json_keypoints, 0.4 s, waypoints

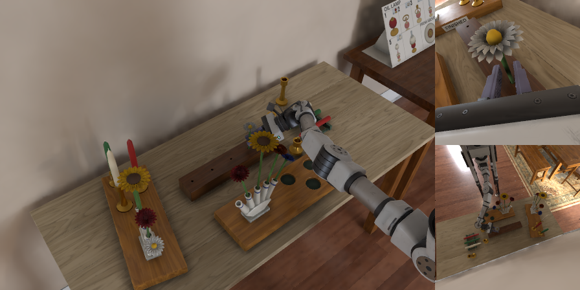R 973 -62 100, 41 77 -49, 88 -47 -1, 22. Base. Camera 166 688 1202, 56 -42 -72, -61 -80 -1
{"arm": {"points": [923.7, -154.4, 159.8, 954.2, -52.4, 100.6, 991.0, -72.0, 100.4]}, "base": [0.0, 0.0, 0.000]}

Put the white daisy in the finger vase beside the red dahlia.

{"arm": {"points": [925.6, -151.3, 157.8, 957.6, -50.1, 98.6, 991.7, -68.4, 98.4]}, "base": [0.0, -0.3, 0.000]}
